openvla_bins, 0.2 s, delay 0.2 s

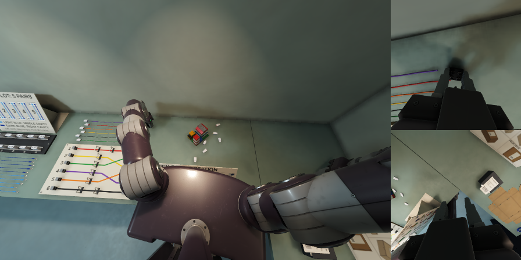R 462 181 502, 1 51 86, 75 57 -34, 42. L -351 -38 1071, 0 50 87, 91 35 -20, 31. Base. Head 12 60. Camera 928, 0 -50 -87

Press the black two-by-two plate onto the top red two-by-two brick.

128 128 128 128 128 128 115 150 128 110 129 131 134 4 128 128 128 128 128
